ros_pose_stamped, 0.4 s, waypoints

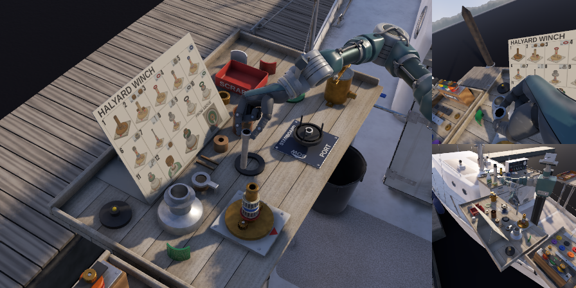R 554 -150 257, 27 77 -58, 95 -32 1, 10, tips 15 28 125, 15 62 126, 7 45 63, -10 43 56, -22 42 51. Base. Camera 584 729 1094, 3 -70 -71, -100 -6 1
pose: {position: {x: 0.5541, y: -0.1496, z: 0.2575}, orientation: {x: -0.721, y: -0.518, z: -0.377, w: 0.264}}
gripper: {position: 0.0103}
thumb: {thumb_x: 0.0153, thumb_y: 0.0281, thumb_z: 0.1246}
index: {index_x: 0.0152, index_y: 0.0620, index_z: 0.1259}
middle: {middle_x: 0.0067, middle_y: 0.0448, middle_z: 0.0631}
ring: {ring_x: -0.0098, ring_y: 0.0426, ring_z: 0.0559}
little: {little_x: -0.0221, little_y: 0.0417, little_z: 0.0510}
base: {forward: 0.0000, left: 0.0000, turn_left: 0.000}

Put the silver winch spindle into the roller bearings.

pose: {position: {x: 0.5319, y: -0.0785, z: 0.2775}, orientation: {x: -0.670, y: -0.580, z: -0.352, w: 0.301}}
gripper: {position: 0.0000}
thumb: {thumb_x: 0.0178, thumb_y: 0.0464, thumb_z: 0.1195}
index: {index_x: 0.0183, index_y: 0.0436, index_z: 0.1196}
middle: {middle_x: 0.0067, middle_y: 0.0448, middle_z: 0.0630}
ring: {ring_x: -0.0100, ring_y: 0.0424, ring_z: 0.0561}
little: {little_x: -0.0217, little_y: 0.0415, little_z: 0.0515}
base: {forward: 0.0000, left: 0.0001, turn_left: 0.000}
